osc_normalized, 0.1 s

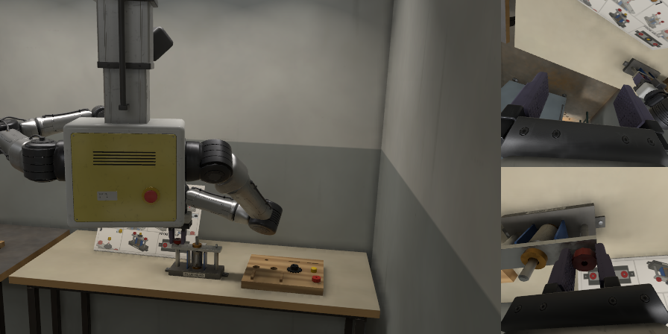R 376 -124 125, 0 0 -100, 20 98 0, 31. L 489 149 384, 0 0 -100, 0 -100 0, 94. Base. Camera -1367 -161 760, 97 -12 -20, -12 -99 3

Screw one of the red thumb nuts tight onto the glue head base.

[0.000, 0.000, 0.000, 0.002, 0.000, -0.314, 0.99, 0.000, 0.000, 0.000, 0.000, 0.000, 0.000, -1.00, 0.000, 0.000, 0.000]
